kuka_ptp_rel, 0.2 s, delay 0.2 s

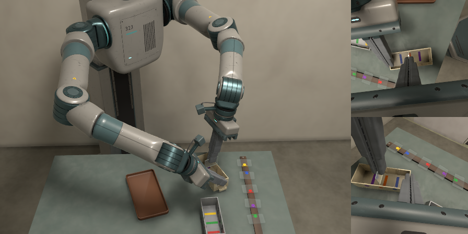R joints 90 41 -107 70 -42 48 -67, 775 -196 35, 20 68 -71, 96 -29 0, 1. L joints 97 -13 -107 38 -61 78 -59, 710 -177 82, -6 -20 -98, -96 29 0, 0. Torso joints 653. Camera 1381 -924 1000, -60 53 -60, 67 74 -2

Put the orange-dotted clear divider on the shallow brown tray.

R: GRIP(0.0)
L: PTP_REL {A1 0.02, A2 0.02, A3 -0.02, A4 0.05, A5 0.02, A6 -0.02, A7 0.02}
